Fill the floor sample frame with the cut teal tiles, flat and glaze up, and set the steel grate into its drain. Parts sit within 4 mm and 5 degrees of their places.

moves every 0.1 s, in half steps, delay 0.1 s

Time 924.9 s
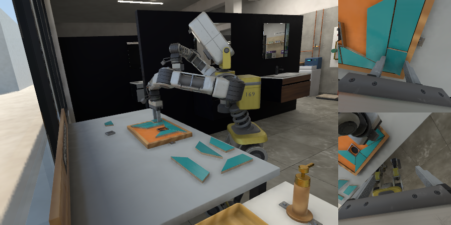C515 R510538563500600500508500600110e542495626 L473590548500600500455500589049e495519481

L500502500
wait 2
L500500500500502500510
L500500500500502500506
L500500500500500500500
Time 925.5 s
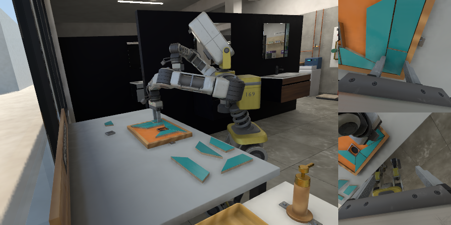C515 R510538563500600500508500600110e542495626 L473590548500600500455500589059e494519481

hold
L500490500
L500472500
L503448493
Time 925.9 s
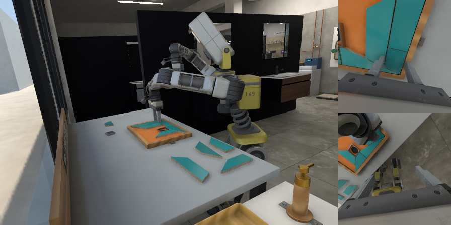C515 R510538563500600500508500600110e542495626 L473589548500600500455500589055e494519481

L510430479e507454474
L520420458e509442451
L531416434e510438424
L539416414e514442405
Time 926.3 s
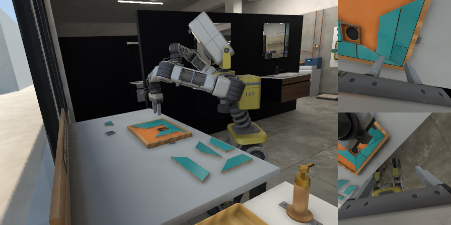C515 R510538563500600500508500600110e542495627 L475576544500600500455500589055e496510475

L546416403e523446394
L548418399e532452393
L549416396e541460394
L549422396e546470395
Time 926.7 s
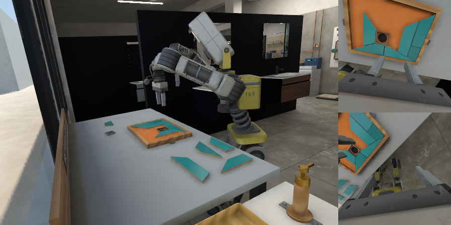C515 R510538563500600500508500600110e542495627 L484557524499600501455499589055e501498453

L549432396e548480399
L549452396e551494402
L549476396e551510402
L546492405e547520412
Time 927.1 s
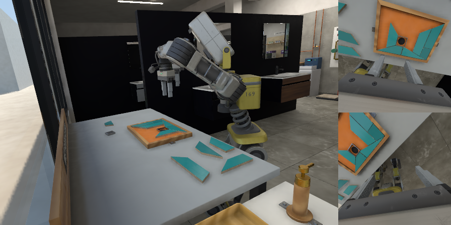C515 R510538563500600500508500600110e542495627 L495543502499600501455499589055e511493431

L538498420e543522427
L528502444e533520448
L514502467e520512472
L506500487
